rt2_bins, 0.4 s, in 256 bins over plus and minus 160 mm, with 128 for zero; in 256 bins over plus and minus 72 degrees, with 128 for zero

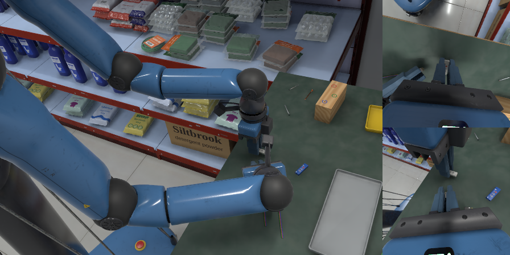R 520 -119 35, 15 77 -62, 98 -19 0, 9. L 540 -51 30, 0 0 -100, 69 72 0, 11. Camera 306 -690 810, 8 71 -70, 95 -27 -16

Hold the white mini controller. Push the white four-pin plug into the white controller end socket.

0 130 134 127 128 128 128 255 122 122 127 128 128 54 254
